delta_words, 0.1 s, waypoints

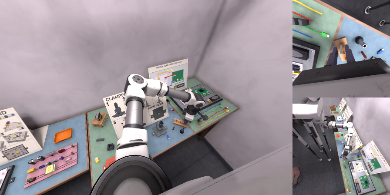R 288 631 375, -1 100 0, -48 0 -88, 24. Base. Camera 682, 0 71 70, 100 0 0

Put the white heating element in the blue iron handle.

R down 1 ccw 1 close 24 B500500500
